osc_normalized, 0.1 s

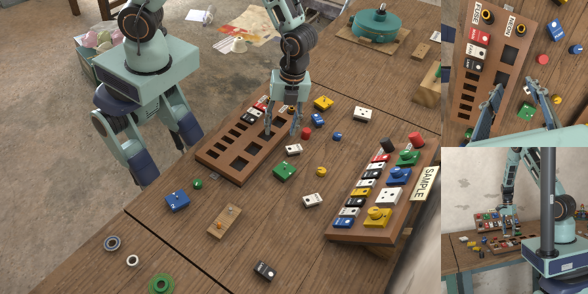R 474 84 74, -1 -1 -100, 82 58 -1, 60. Base. Camera 770 -602 777, -41 54 -74, 79 61 2

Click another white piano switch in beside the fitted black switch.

[0.090, -0.006, -0.019, 0.004, 0.000, 0.113, 0.13, 0.000, 0.000, 0.000]
